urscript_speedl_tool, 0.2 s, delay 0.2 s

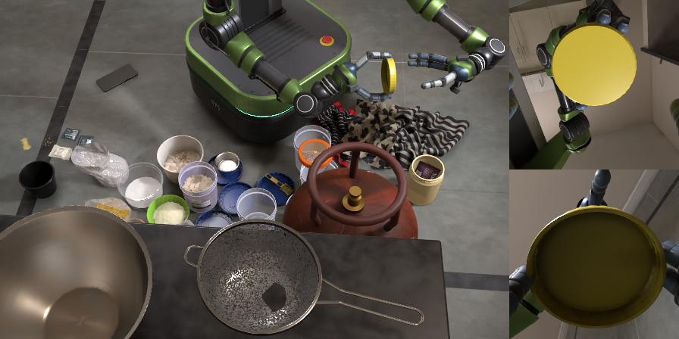R 321 1288 1232, 100 2 7, 2 87 -50, 98, tips 0 -56 145, 12 58 146, -12 59 147. L 417 1288 1241, -100 1 -7, 6 -26 -96, 126, tips 0 72 145, 12 -71 147, -12 -71 147. Camera 1708, -3 81 58, 100 4 0

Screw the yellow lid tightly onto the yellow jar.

speedl(in_tool([-0.044, 0.077, 0.002, 0.00, 0.00, 0.00]), a=5) # right
rq_move(87) # right
set_thumb([0.000, 0.000, 0.000]) # right
set_index([0.000, 0.000, 0.000]) # right
set_middle([0.000, 0.000, 0.000]) # right
speedl(in_tool([0.085, -0.022, 0.000, 0.00, 0.00, 0.00]), a=5) # left
rq_move(0) # left
set_thumb([0.000, 0.000, 0.000]) # left
set_index([0.000, 0.000, 0.000]) # left
set_middle([0.000, 0.000, 0.000]) # left
